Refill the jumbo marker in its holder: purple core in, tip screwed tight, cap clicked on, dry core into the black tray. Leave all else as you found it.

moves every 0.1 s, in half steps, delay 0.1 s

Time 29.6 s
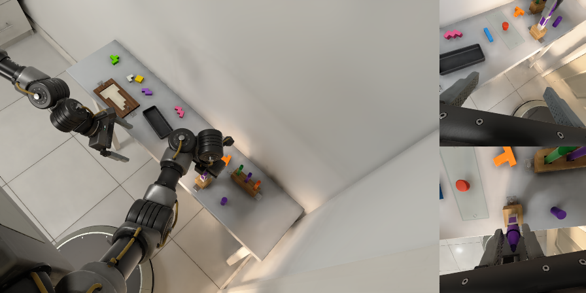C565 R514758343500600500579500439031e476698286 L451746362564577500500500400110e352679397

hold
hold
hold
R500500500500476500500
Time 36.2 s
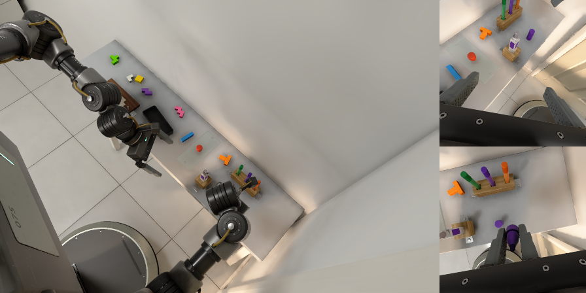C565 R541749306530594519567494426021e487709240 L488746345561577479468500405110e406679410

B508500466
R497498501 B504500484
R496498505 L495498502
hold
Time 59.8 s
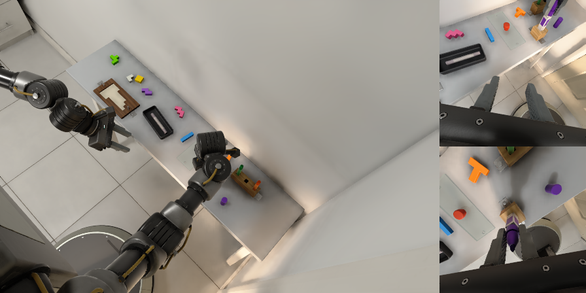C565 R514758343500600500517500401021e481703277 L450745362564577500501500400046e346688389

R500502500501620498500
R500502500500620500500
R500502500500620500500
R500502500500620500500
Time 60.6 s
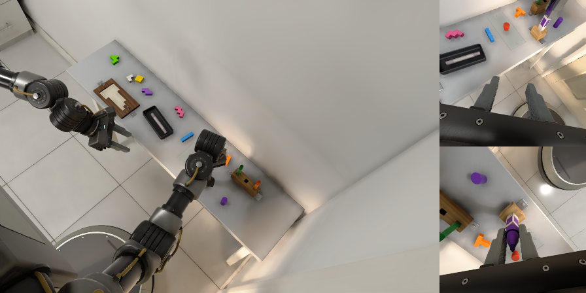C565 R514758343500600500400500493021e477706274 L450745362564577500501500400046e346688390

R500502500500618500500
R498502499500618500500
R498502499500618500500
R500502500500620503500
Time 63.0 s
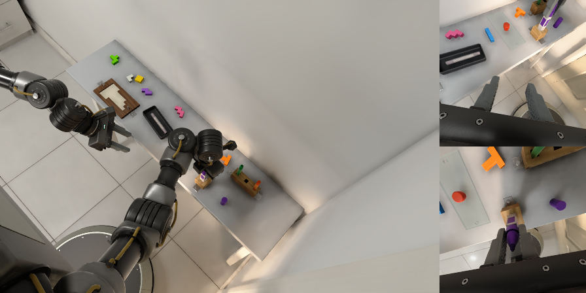C565 R514759342500600500565500424031e476698287 L450745362564577500501500400046e346688390

hold
hold
R500498500501492498500
R500498500501452498500
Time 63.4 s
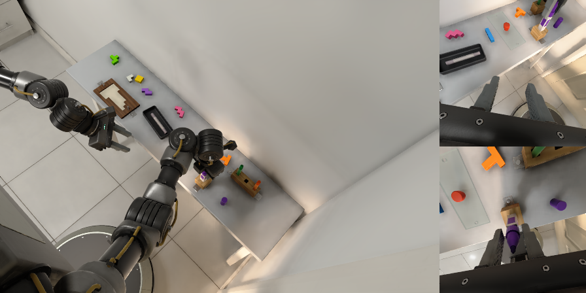C565 R514759343500600500567500426031e476698287 L450745362564577500501500400046e346688390

R500500500500410500500
R500500500499386502500
R498500499500382500500
R501500498502382501500
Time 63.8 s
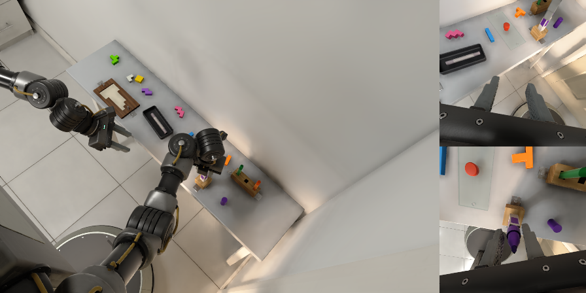C565 R514758343500600499599499486031e477701281 L451745362564577500501500400046e346688390

R500500500502380501500
R500500500500380500500
R498500499500380500500
R500500500500382500500
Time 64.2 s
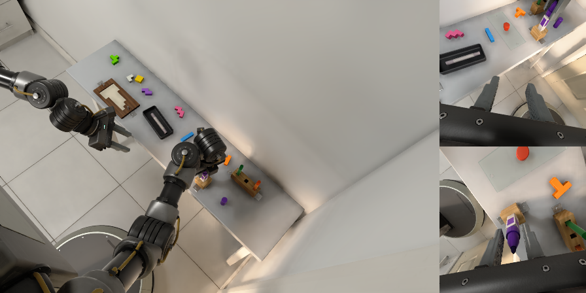C565 R514759342500600499577500564031e477704277 L450745362564577500501500400046e346688390

R502498501502382501500
R501500498500382500500
R498500499500382500500
R500502500500382500500
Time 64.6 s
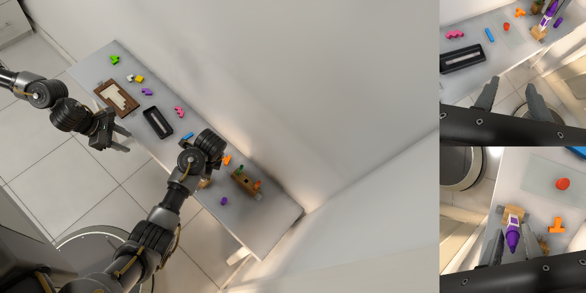C565 R514759342501600500505500600031e477706274 L450745362564577500501500400046e346688390

R500500500499382502500
R500500500499384502500
R500498500500382500500
R500500500500380500500
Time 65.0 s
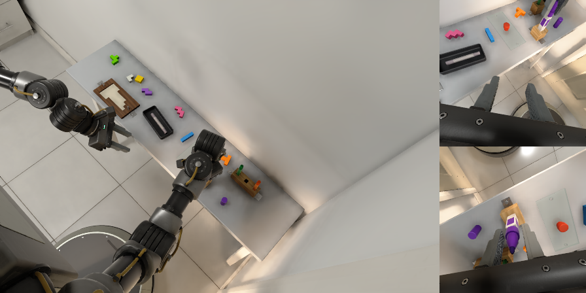C565 R514759343500600500430500571031e477706274 L450745362564577500501500400046e346688390

R500500500500380500500
R500500500499382502500
R500500500499380502500e517486514
R500500500500382500500
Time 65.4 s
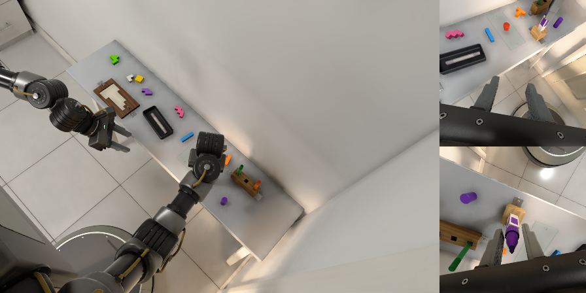C565 R514759343500600500401500485031e479704276 L450745362564577500501500400046e346688390

R500500500500380500500
R500500500499382502500
R500498500499382502500
R501498498500382500500
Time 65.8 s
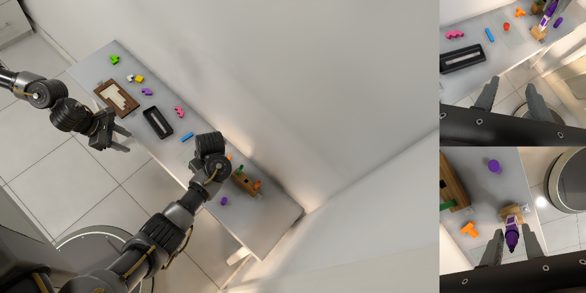C565 R514759343500600500436500423031e484701279 L450745362564577500501500400046e346688389

R501500498500382500500
R501500498499380502500e528480511
R500500500499380502500e513490506
R498500499500382500500e500500500
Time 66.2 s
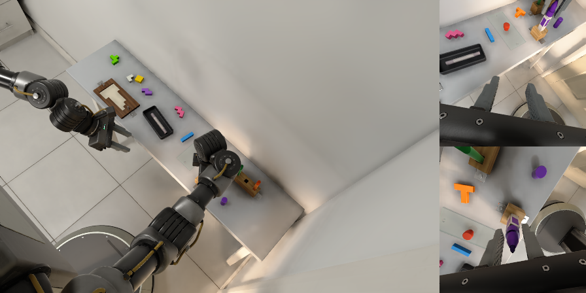C565 R514759342500600500513500401031e489697280 L451745362564577500501500400046e346688389

R500498500500382500500e500500500
R500498500500380500500e502498501
R500500500500388500500e502498501
R500502500500426500500
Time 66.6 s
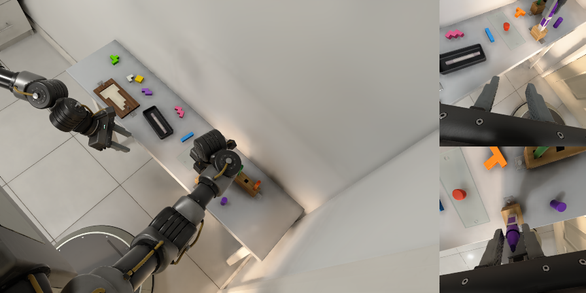C565 R514758342500600500581500441031e489697280 L450745362564577500501500400046e346688389

R500500500500468500500e498500499
hold
hold
hold
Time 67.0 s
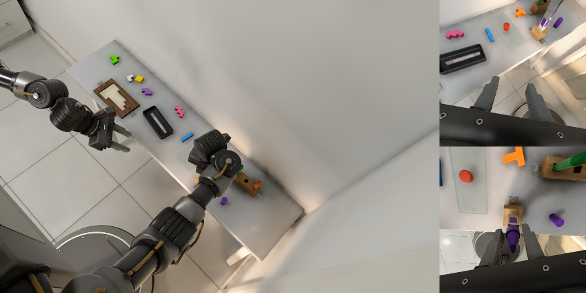C565 R514758343500600500588500453031e489697280 L450745362564577500501500400046e346688389

R500500500500500500469
hold
hold
hold
hold
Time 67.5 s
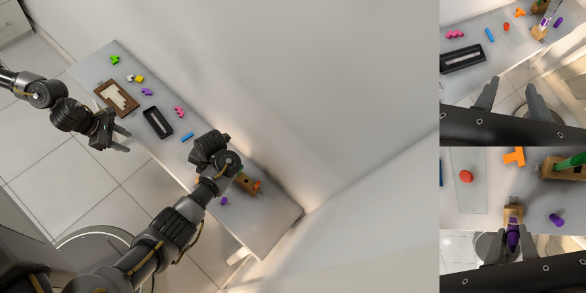C565 R514759343500600500588500453021e489697280 L451745362564577500501500400046e346688389

hold
R500500500500526500500
R500500500500570500500
R500500500500604500500
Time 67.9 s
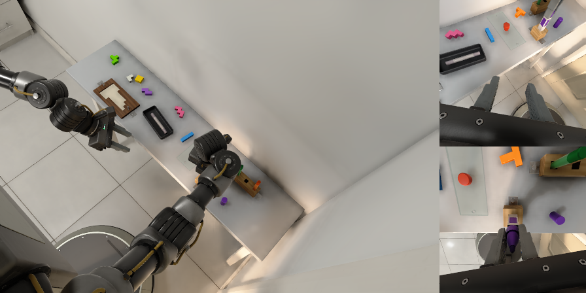C565 R514759343500600500577500436021e487698280 L451745362564577500501500400046e346688389

R498500499500618500500
R498500499500620500500
R498500499500620500500
R500500500500620500500
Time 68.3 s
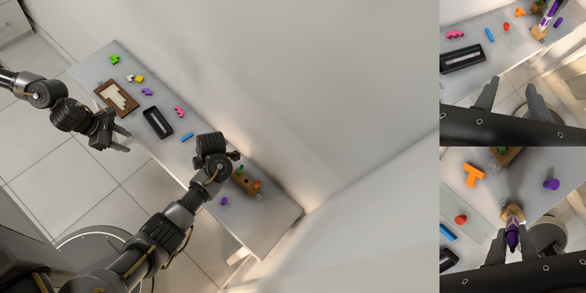C565 R514759343500600500505500400021e481702277 L450745362564577500501500400046e346688389

R500500500498618499500
R498500499498618499500
R498500499498618499500
R498500499500618500500
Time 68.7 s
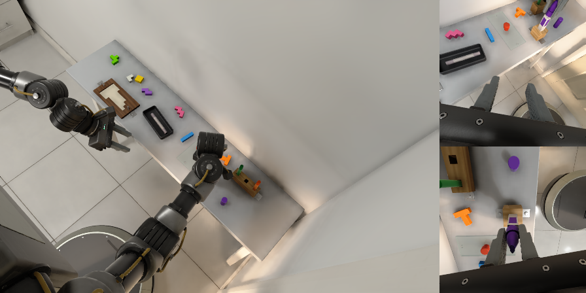C565 R514759343500600500431500428021e478705275 L451745362564577500501500400046e346688389

R498500499500620500500
R498500499500618500500
R500500500500618500500
R500500500500618500500
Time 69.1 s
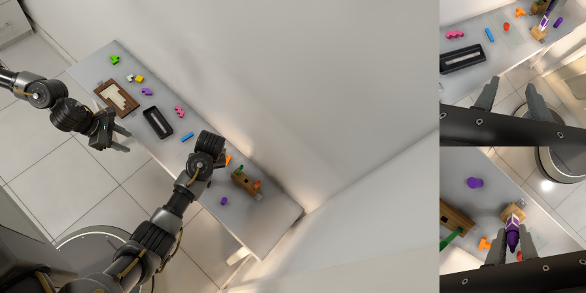C565 R514759343501600500400501503021e477706274 L451745362564577500501500400046e346688389

R500500500500620500500
R498500499502620501500
R498500499502620501500
R498500499500620500500
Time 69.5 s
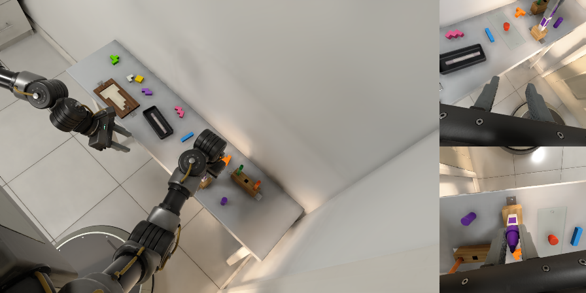C565 R514759342501600500436500576021e477705275 L451745362564577500501500400046e346688389

R499500502499618502500
R499500502502620501500
R497500500502618501500
R499500502500618500500
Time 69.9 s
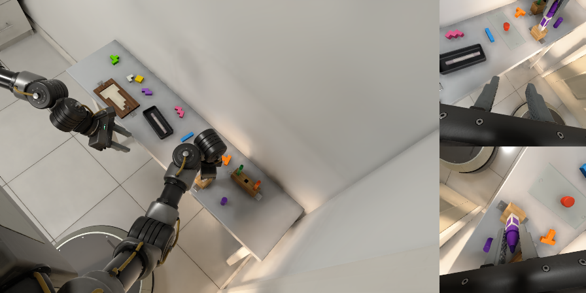C565 R514759342500600500513500599021e477703278 L451745362564577500501500400046e346688389

R499500502500618500500e499478536
R500500500500618500500
R500500500500618500500
R500500500500620500500e494480529
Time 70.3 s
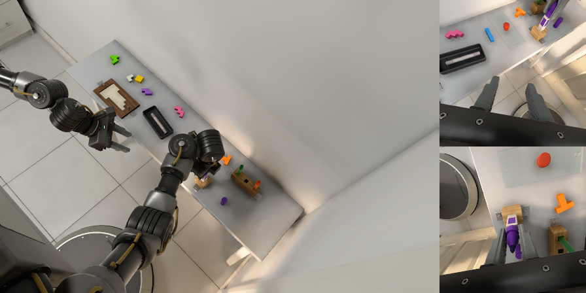C565 R514759342500600500581500558021e476699285 L450745362564577500501500400046e346688389

R499500502500620500500e496490517
R500500500500618500500e499498504
R500500500500618500500e500500500
R500500500500618500500e500502497
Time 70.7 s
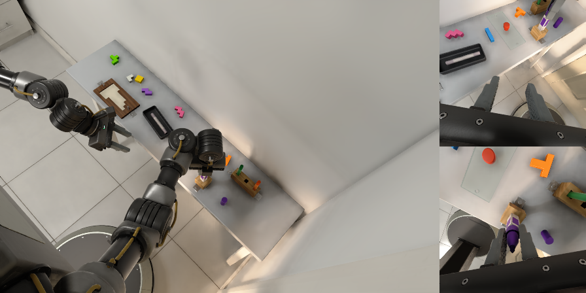C565 R514759343500600500598500480021e476698287 L451745362564577500501500400046e346688390

R500500500500620500500e498500499
R500500500500596500500
R500500500500550500500e497498503
hold
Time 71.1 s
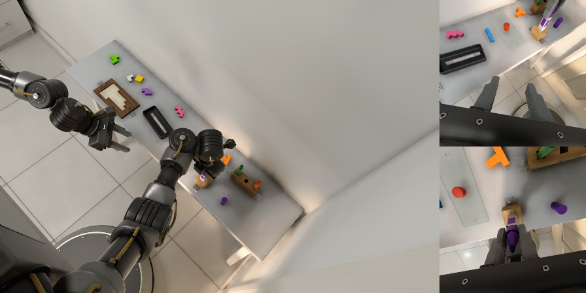C565 R514759343500600500566500425021e475697287 L450745362564577500501500400046e346688389

hold
hold
R498500499500500500510
hold
hold
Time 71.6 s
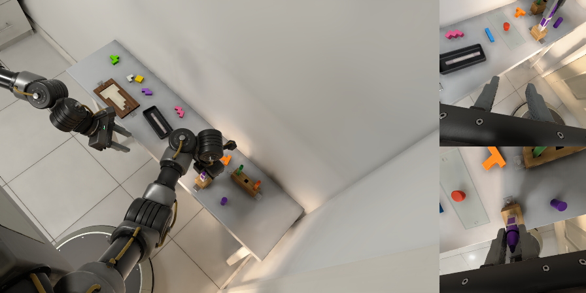C565 R514759343500600500566500425023e475698287 L450745362564577500501500400046e346688389

hold
hold
hold
R502498501500476500500
R502498501500432500500
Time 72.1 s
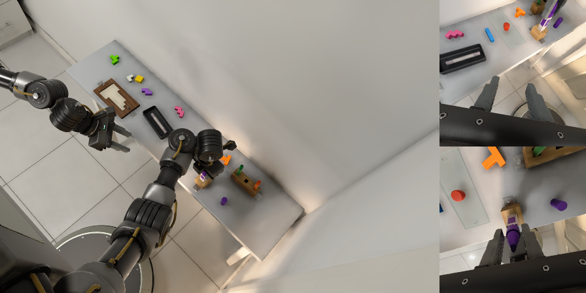C565 R514759343500600500570500429031e475698287 L450745362564577500501500400046e346688389

R501500498500396500500
R500502497500384500500
R498500499502382501500
R500500500502382501500
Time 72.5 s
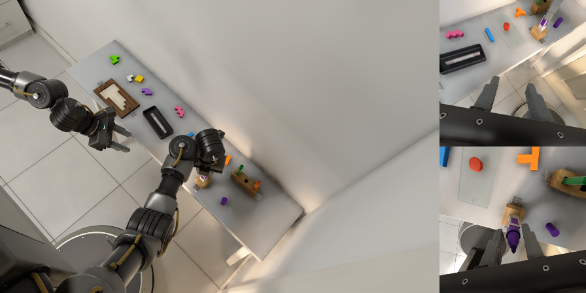C565 R514759343500600499600500496031e477702280 L451745362564577500501500400046e346688389

R500500500502380501500
R500500500500382500500
R501500498500382500500
R500498500500380500500
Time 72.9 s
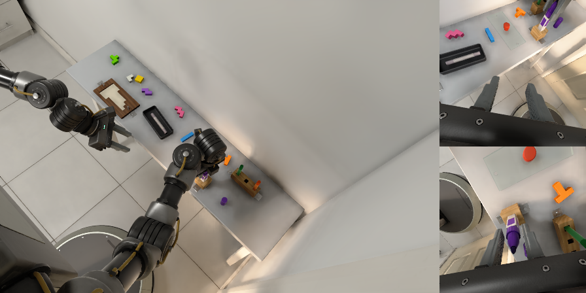C565 R514759343500600500569500572031e477704276 L450745362564577500501500400046e346688389

R500500500500382500500
R498500499500382500500
R500500500499382502500
R500500500499382502500
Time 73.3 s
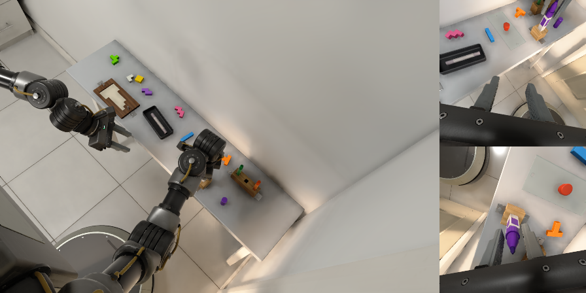C565 R514759343501600500494500600031e477705274 L450745362564577500501500400046e346688389

R500500500502382501500
R501500498502380501500
R500500500500382500500
R500498500500382500500
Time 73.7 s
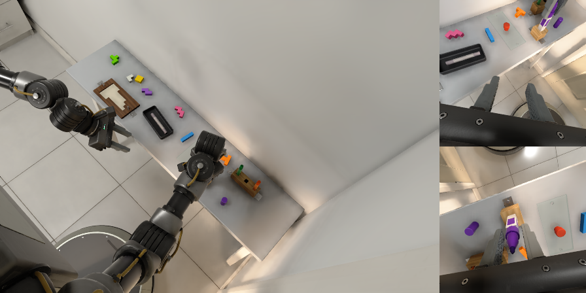C565 R514759343500600500422500563031e477705274 L450745362564577500501500400046e346688389

R500500500499382502500
R500500500499382502500
R500500500500382500500
R500500500500382500500
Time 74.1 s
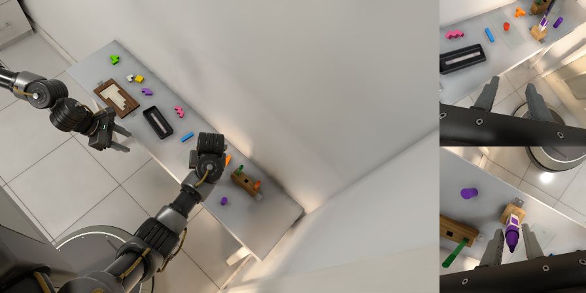C565 R514759343500600500401500485031e480704276 L450745362564577500501500400046e346688389

R500498500500382500500e528482516
R500500500500382500500
R500500500500382500500
R501500498499382502500
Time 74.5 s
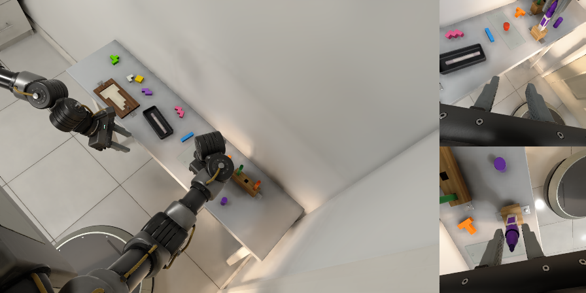C565 R514759343501600500444501417031e486700279 L450745362564577500501500400046e346688389

R500498500499382502500e531478513
R500498500500380500500e516488506
R498500499500382500500e503498500
R501500498500380500500e498502499
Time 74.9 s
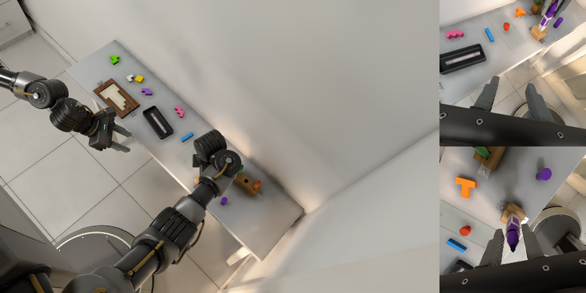C565 R514759343500600500523500403031e489697280 L451745362564577500501500400046e346688390

R500500500500380500500e502498501
R500500500500382500500e502498501
R500500500500406500500e500498500
R501500498500450500500
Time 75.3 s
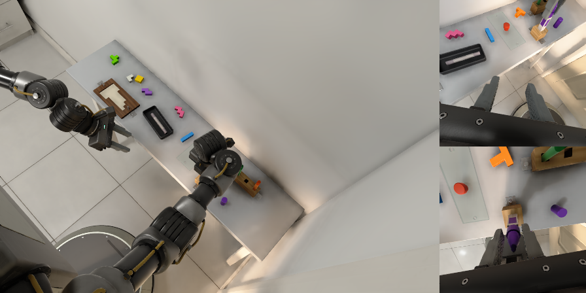C565 R514759343500600500585500447031e490697280 L451745362564577500501500400046e346688390

hold
hold
hold
R500500500500500500469
hold
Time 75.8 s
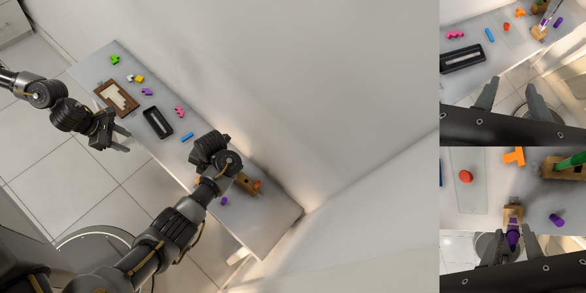C565 R514759342500600500588500453031e490697280 L450745362564577500501500400046e346688389

hold
hold
R500500500500508500500
R500500500500546500500
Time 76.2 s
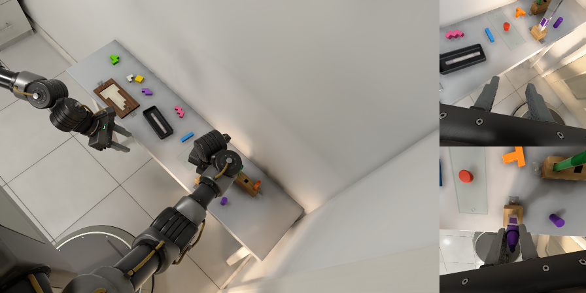C565 R514759342500600500588500453021e490697280 L450745362564577500501500400046e346688389

R500500500500590500500
R500500500500614500500
R498500499500618500500
R498500499498618499500
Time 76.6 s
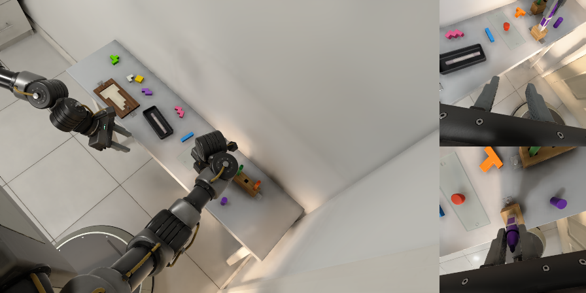C565 R514759343500600500545500411021e484701278 L450745362564577500501500400046e346688389

R498500499498618499500
R500500500500618500500
R500500500500618500500
R498500499500620500500
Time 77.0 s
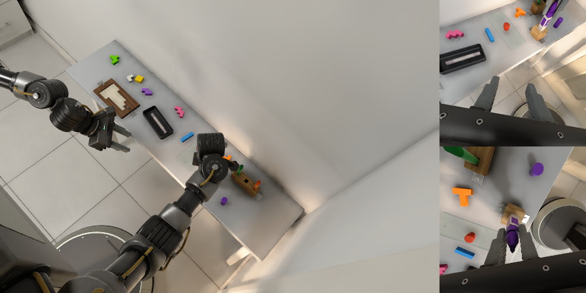C565 R514759343500600500466500406021e479704276 L450745362564577500501500400046e346688389

R498500499498620499500
R498500499500620500500
R498500499500618500500
R498500499500616500500
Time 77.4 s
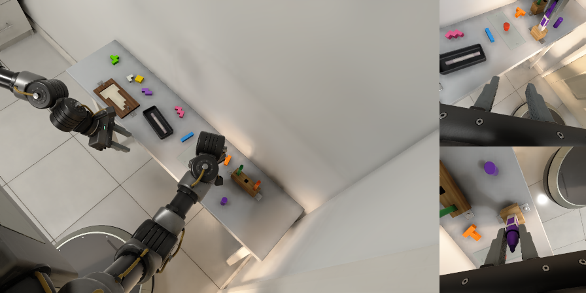C565 R514759343500600500407500463021e477706274 L451745362564577500501500400046e346688389

R500500500499618502500
R500500500499618502500
R500500500500618500500
R498500499500618500500
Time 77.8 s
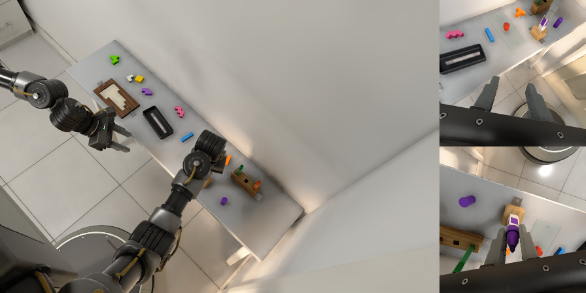C565 R514759343500600500410500543021e477705274 L451745362564577500501500400046e346688389

R498500499500618500500
R497500500500618500500
R499500502500618500500
R500500500500618500500
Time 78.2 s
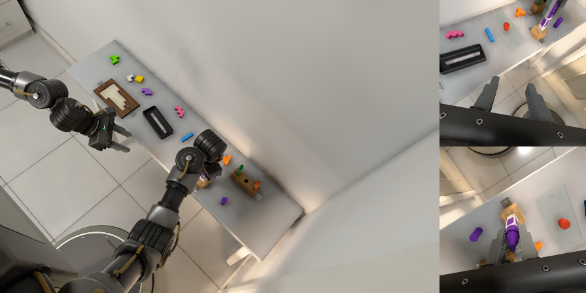C565 R514759343500600500471500596021e477704277 L450745362564577500501500400046e346688389

R500500500500618500500e499484528
R500500500500618500500
R500500500500618500500
R500500500500618500500
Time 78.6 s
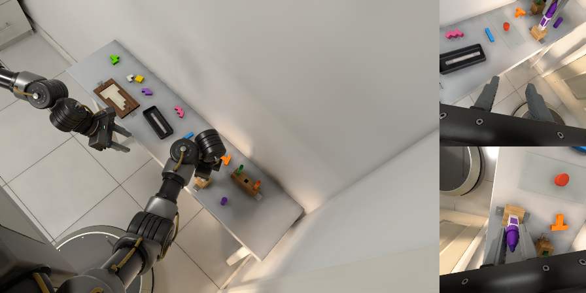C565 R514759343500600500551500586021e476701282 L450745362564577500501500400046e346688390

R500500500500618500500
R500500500500620500500e492484525
R497500500500618500500e498494509
R498500499500618500500e501502498
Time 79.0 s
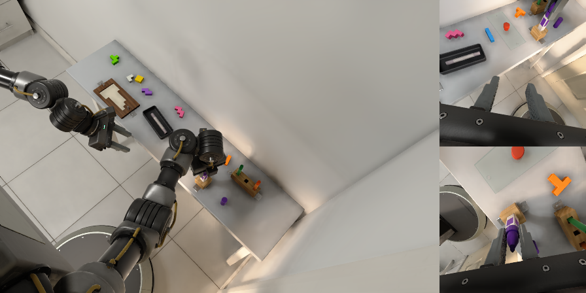C565 R514759343500600500598500521021e475698287 L450745362564577500501500400046e346688390

R500500500500620500500e500500500
R500500500500622500500e500498503
R500500500500620500500e498496506
R498500499500622500500e496494507
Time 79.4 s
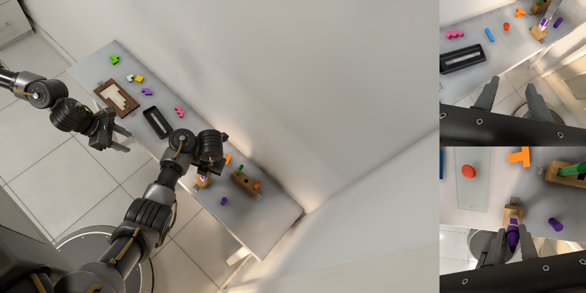C565 R514759343500600500583500444022e475698287 L450745362564577500501500400046e346688390

R500500500500614500500e495490512
R499500502500576500500
R500500500500534500500
hold
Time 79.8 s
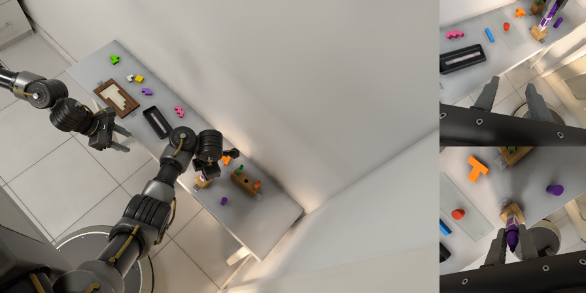C565 R514759343500600500533500405021e474696289 L450745362564577500501500400046e346688389

hold
R500500500500498500525
hold
R500500500500500500500
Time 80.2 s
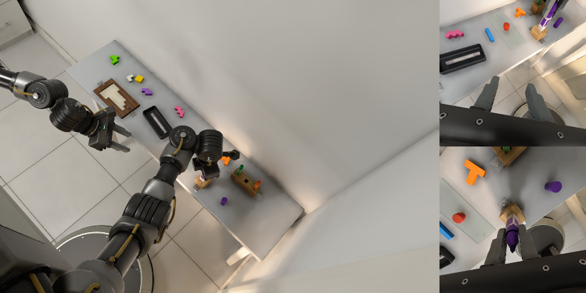C565 R514759343500600500532500405023e474696289 L450745362564577500501500400046e346688389

hold
hold
hold
R500498500
R500496500504498498500
